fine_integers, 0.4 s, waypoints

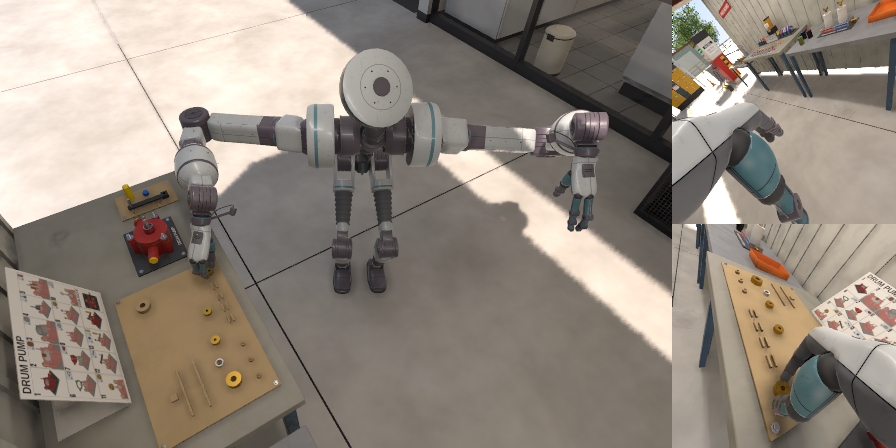R 540 -579 23, 4 -1 -100, 97 -23 4, 13, tips 21 34 153, 23 81 155, 8 54 92. L 508 568 259, 0 0 -100, -100 0 0, 119, tips 21 14 152, 30 -130 154, 6 -130 154. Base. Camera 1401 -158 1230, -66 1 -75, 2 100 0
54027,-57919,2285,24328,19321,392,1316,2128,3424,15332,2307,8125,15517,846,5435,9248,50781,56849,25889,-22211,22214,-2,11900,2138,1353,15193,2989,-12959,15360,577,-13010,15448,0,0,0

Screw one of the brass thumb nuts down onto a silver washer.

54026,-57919,2282,24328,19322,390,0,2194,4064,15210,2429,7388,15403,845,5438,9001,50782,56847,25890,-22211,22214,-2,11900,2139,1353,15193,2989,-12959,15360,577,-13009,15449,2,-4,-1
